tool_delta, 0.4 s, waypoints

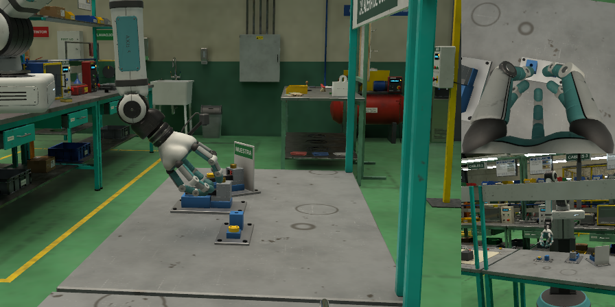R -47 306 1412, 70 71 5, -53 57 -62, 34, tips 0 -25 146, 24 -8 147, 14 20 146, -15 21 147, -24 -8 147. Base. Camera 432, 0 16 99, 100 0 0

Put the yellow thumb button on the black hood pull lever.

R523546532515514502501t500500500i500500500m500499500r499500501l499500500 B500500500
